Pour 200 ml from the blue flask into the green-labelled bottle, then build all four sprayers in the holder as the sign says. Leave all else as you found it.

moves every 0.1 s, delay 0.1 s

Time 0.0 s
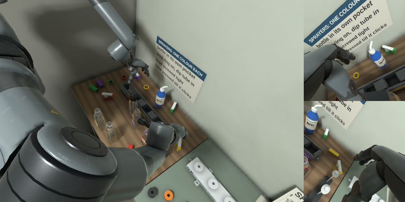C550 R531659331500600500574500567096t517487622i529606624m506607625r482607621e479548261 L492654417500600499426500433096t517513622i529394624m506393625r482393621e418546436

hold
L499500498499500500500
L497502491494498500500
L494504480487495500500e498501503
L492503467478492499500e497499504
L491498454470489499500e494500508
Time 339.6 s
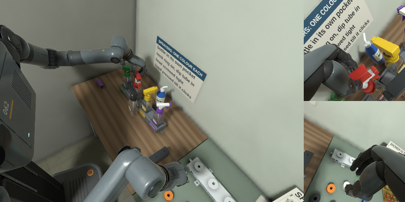C550 R527654292500600500593500538033t517522623i526572624m506571624r485571621e441648234 L491666434497600500404497471018t517471623i525436624m506437624r486438621e382637419

L499506500
L500505499
L501505498
L501505498
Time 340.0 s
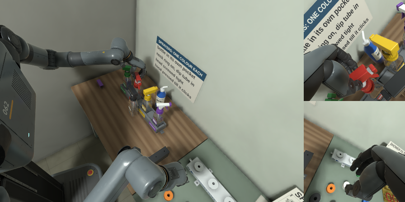C550 R527654292500600500593500538033t517522623i526572624m506571624r485571621e441648234 L491668434497600500404497471018t517471623i525436624m506437624r486438621e381637418

L500505498
L500505499
L500505499t502465485m500508497
L500505500
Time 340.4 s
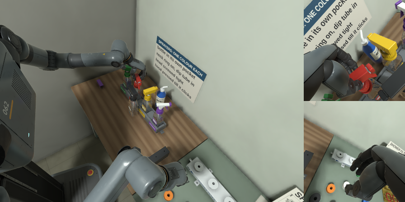C550 R527654292500600500593500538033t517522623i526572624m506571624r485571621e441648234 L491671434497600500404497471018t517471623i525436624m506437624r486438621e381638417

L500504500
L500503500
hold
L500500500
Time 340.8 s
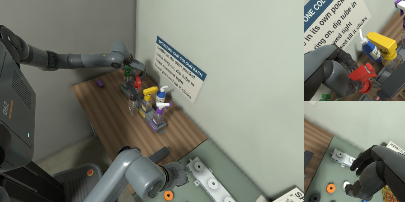C550 R527654292500600500593500538033t517522623i526572624m506571624r485571621e441648234 L491672434497600500404497471018t516471623i525436624m506436624r486438621e381638417

hold
hold
hold
hold
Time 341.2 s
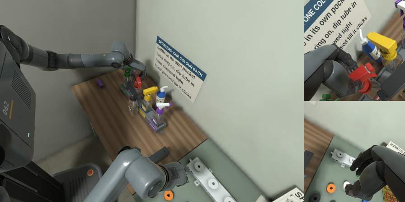C550 R527654292500600500593500538033t517522623i526572624m506571624r485571621e441648234 L491672434497600500404497471018t516471623i525436624m506436624r486438621e381638417

hold
L500502500
L500505500
L499509500
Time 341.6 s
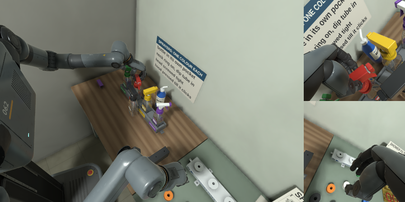C550 R527654292500600500593500538033t517522623i526572624m506571624r485571621e441648234 L491672434497600500404497471018t516471623i525436624m506436624r486438621e381638417

L499513500
L499516500
L499516501t505465485m500510497r500505498
hold
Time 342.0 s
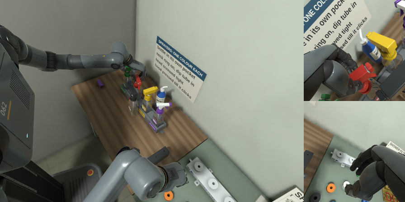C550 R526654291500600501593500538033t517522623i526572624m506571624r485571621e441648234 L491672433499600501404499471018t516471623i525437624m506437624r486438621e381639417

hold
hold
hold
L499512501
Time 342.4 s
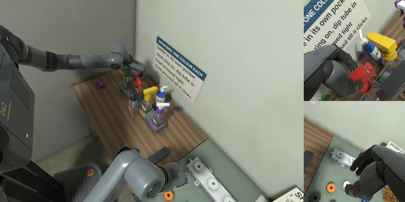C550 R526654291500600501593500538033t517522623i526572624m506571624r485571621e441648234 L491672434499600501404499471018t517472623i525437624m506437624r486438620e381639417

L499507501
L499503501
L499500501t503473490i499516494m500507497r500503499
L499500500t501490498i500506499m500503499r500501500
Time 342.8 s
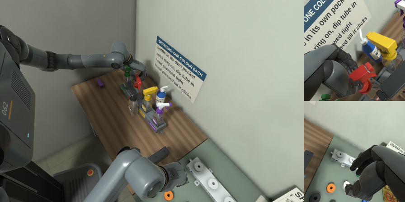C550 R527654292500600500593500538033t517522623i526572624m506571624r485571621e441648234 L491672434498600500404498471018t517472623i525436624m506437624r486438620e381638417

Lt500501500i500499500m500499500r500499500
Lr500499500
Lt500501500i500498500m500498500r500498500
Lt500501500i500498500m500497500r500497500
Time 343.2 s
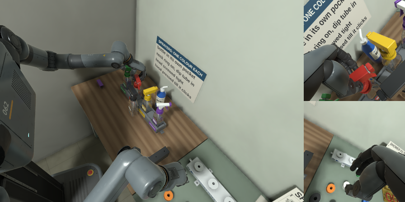C550 R527654292500600500593500538033t517522623i526572624m506571624r485571621e441648234 L491672433497600500404497471022t517474623i525435624m506436624r486437621e381638417

Lt500504500i501494500m500494500r499493500
hold
Li500497500
Lt500501500r500498500
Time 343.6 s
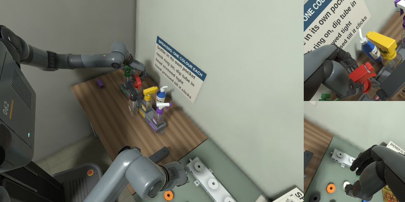C550 R527654292500600500593500538033t517522623i526572624m506571624r485571621e441648234 L491672434497600500404497471031t517477623i526430625m506430624r485431621e381638417

hold
hold
L500489500t500499500
L498477501t500503500i500497500m500496500r500497500
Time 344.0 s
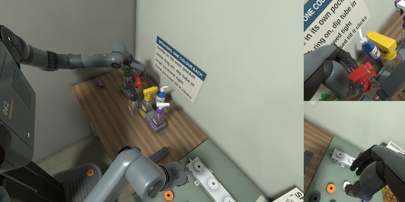C550 R527654292500600500593500538033t517522623i526572624m506571624r485571621e441648234 L491672434497600500404497471032t517478623i526429625m506429624r485429621e381638417

L488470506499498499500t500507500i501492500m500492500r499493500
L477470512499496499500
L464478518498494499500
L456488522498493499500i500499500r500498500
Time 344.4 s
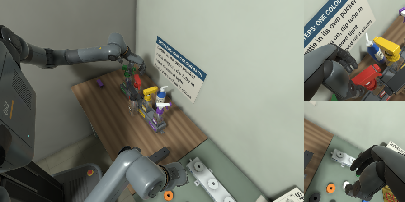C550 R527654292500600500593500538033t517522623i526572624m506571624r485571621e441648234 L486661436498600499405498468044t517483623i526423625m506423624r485423621e378636419

L452495524497492499500
L452497524497492498500
L453499524498492498500
L454500523498492499500
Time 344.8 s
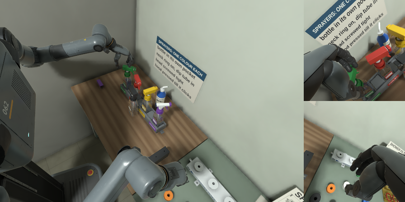C550 R527654292500600500593500538033t517522623i526572624m506571624r485571621e441648234 L466657446501600495409499457047t517485623i526422625m506421624r485421621e360634417

L453503523498492499500
L453508524498492499500
L455515523498492499500
L457521521498492499500
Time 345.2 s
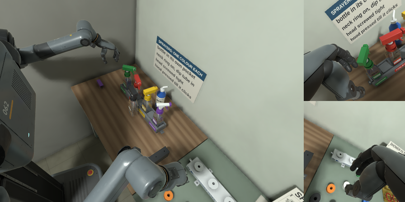C550 R527654292500600500593500538033t517522623i526572624m506571624r485571621e441648234 L446659456505600492415500447047t517485623i526422625m506421624r485421621e346634409

L461529519498492498500
L466537517498492498500
L473543513498492499500
L479546510498493499500
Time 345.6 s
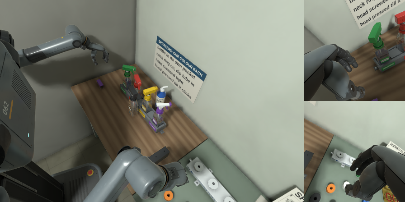C550 R527654292500600500593500538033t517522623i526572624m506571624r485571621e441648234 L430671464509599490422500437047t517485623i526422625m506421624r485421621e337635399

L484550508498493498500
L489551505499492498500
L494550503499492498500
L496548501499493498500
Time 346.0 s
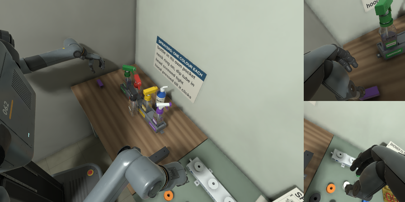C550 R527654292500600500593500538033t517522623i526572624m506571624r485571621e441648234 L422692468513598488430500429047t517485623i526422625m506421624r485421621e338639392

L498539500499495499500
L500529500
L500515500
hold
